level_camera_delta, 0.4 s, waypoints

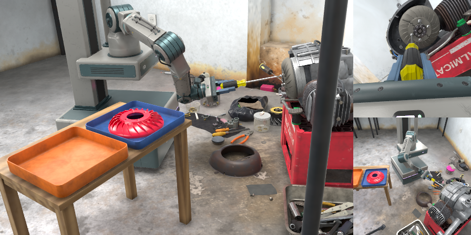R 216 583 1589, 97 -18 -13, -1 53 -85, 31. Base. Camera 952, -2 42 91, 100 6 0

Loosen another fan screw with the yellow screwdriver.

R501499497399519514490 B500500500
